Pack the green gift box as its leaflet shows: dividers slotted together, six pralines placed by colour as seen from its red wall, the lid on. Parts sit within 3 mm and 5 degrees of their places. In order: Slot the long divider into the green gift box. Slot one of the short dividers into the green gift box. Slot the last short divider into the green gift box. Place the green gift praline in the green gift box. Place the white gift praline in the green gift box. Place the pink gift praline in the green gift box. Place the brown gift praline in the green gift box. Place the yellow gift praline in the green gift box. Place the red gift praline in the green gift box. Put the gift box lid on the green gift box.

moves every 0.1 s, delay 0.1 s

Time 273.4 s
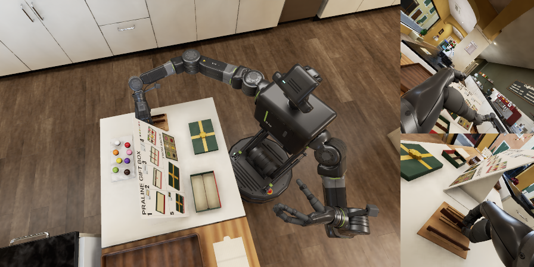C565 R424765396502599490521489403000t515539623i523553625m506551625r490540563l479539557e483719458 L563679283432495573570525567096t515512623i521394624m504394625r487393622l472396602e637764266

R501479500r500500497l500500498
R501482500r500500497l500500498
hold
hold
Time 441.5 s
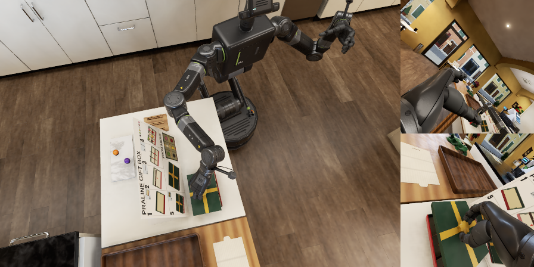C565 R495753302502600498442500419030t515524625i524569625m506568625r490542556l478541551e465713390 L637679445415495447447525581096t515512623i521394624m504394625r487393622l472396602e668764514

R504505508
R502507505
R502507504
R502505504
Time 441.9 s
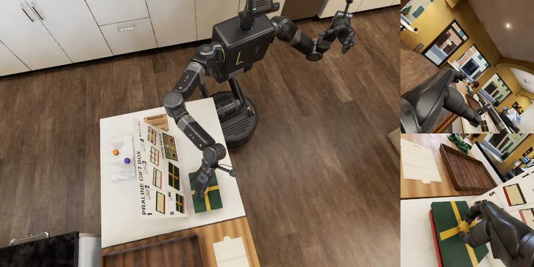C565 R496756304502600498442500419030t515524625i524569625m506568625r490542556l478541551e464714390 L637679445415495447447525581096t515512623i521394624m504394625r487393622l472396602e668764514

R503502506
R504501507
R504501506499500501500
R503502504497500502500
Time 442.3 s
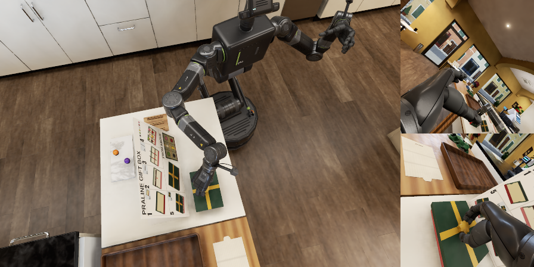C565 R497757306502600498442500419030t515524625i524569625m506568625r490542556l478541551e463715391 L637679445415495447447525581096t515512623i521394624m504394625r487393622l472396602e668764514

R502503503496499504500
R502504503496499504500
R502505502497500503500e499499501
R501506502497500503500t503519495i499491498m499492497
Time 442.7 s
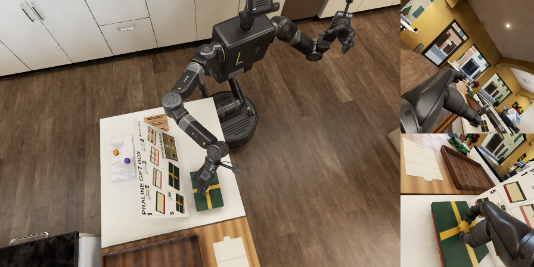C565 R498759307498600493443493418030t515524625i524569625m506568625r490542556l478541551e462716391 L637679445415495447447525581096t515512623i521394624m504394625r487393622l472396602e668764514

R501505501
R500504501498500502500
R500503501
hold
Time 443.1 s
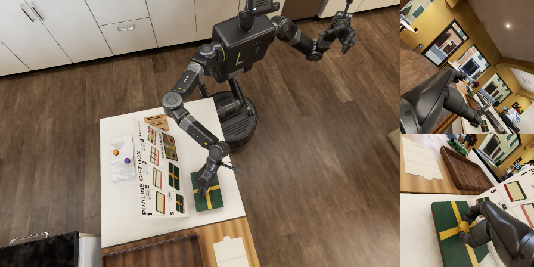C565 R498762306495599491443489419030t515524625i524569625m506568625r490542556l478541551e462716391 L637679445415495447447525581096t515512623i521394624m504394625r487393622l472396602e668764514

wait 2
R500501501t501514497i499493499m500494499
Rt500505499i500498499m500498499
Rt500499500i500501500m500501500
Rt500499500i500501500
Rt500498500i500502500m500502500
Rt500497500i500502500m500502500
Rt500493500i500505500m500506500r500499501l500499501
Rt500491500r500497503l501499504
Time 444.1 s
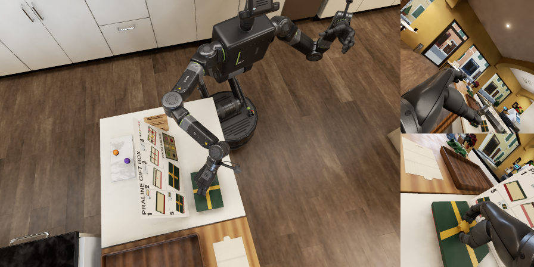C565 R498762307495599490443489419034t515523624i524573625m506571625r490542556l478541551e462716391 L637679445415495447447525581096t515512623i521394624m504394625r487393622l472396602e668764514

Rt500491500r500498506l500499503
Rt500492500l501499505
R500499501t500493500m501501500r500500503l501499504
R500493501t500493501r500500502l501499504
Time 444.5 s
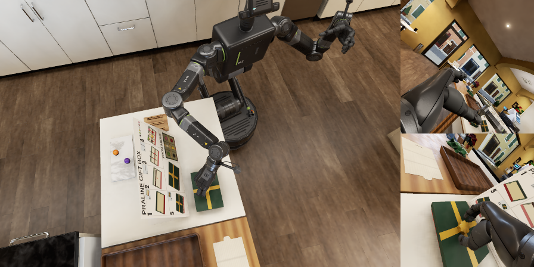C565 R498762306495599490443489419043t515518624i524576626m506576625r490540562l478540556e462716391 L637679445415495447447525581096t515512623i521394624m504394625r487393622l472396602e668764514

R500485501r500500502
R500472501t500499501r500500502l500500502
R499463503t500504500r500500502
R496457510497500500500t500505500r500500502
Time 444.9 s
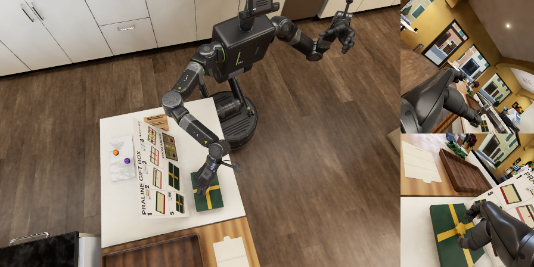C565 R498756306495599490443489419049t515513625i524576626m507577625r490540564l479539559e462715391 L637679445415495447447525581096t515512623i521394624m504394625r487393622l472396602e668764514

R492457518494500499500
R486462528490500499500
R481467535488500499500e462496528
R479470540487500499500
